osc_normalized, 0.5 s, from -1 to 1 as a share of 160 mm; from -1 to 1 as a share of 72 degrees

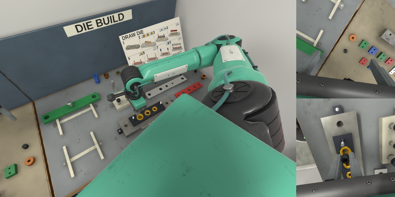R 396 -284 108, -1 0 -100, 97 -25 -1, 17. L 600 141 253, 0 0 -100, -15 99 0, 110. Base. Head -47 53. Camera 107 -55 685, 41 -44 -80, -73 -69 0

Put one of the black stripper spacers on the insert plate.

[0.002, 0.105, -0.025, 0.000, 0.000, 0.000, 1.00, 0.002, 0.003, -0.001, 0.000, 0.000, 0.000, -1.00, 0.000, 0.000, 0.000, 0.000, 0.000]
